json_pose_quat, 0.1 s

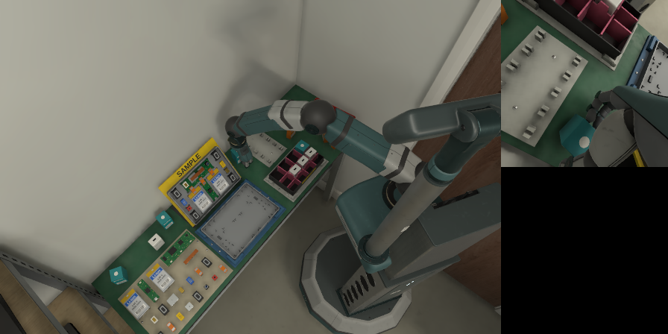R 527 418 846, 56 20 -80, -75 -27 -60, 44, tips 15 8 125, 23 65 96, 5 69 101. Base. Camera -253 566 2134, 47 -12 -87, -32 -95 -5
{"arm": {"position": [0.527, 0.418, 0.846], "rotation": [0.257, -0.777, 0.545, -0.182], "gripper": 0.044, "thumb": [0.015, 0.008, 0.125], "index": [0.023, 0.065, 0.096], "middle": [0.005, 0.069, 0.101]}, "base": [0.000, 0.000, 0.000]}

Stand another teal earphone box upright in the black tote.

{"arm": {"position": [0.527, 0.418, 0.845], "gripper": 0.042, "thumb": [0.014, 0.012, 0.125]}}
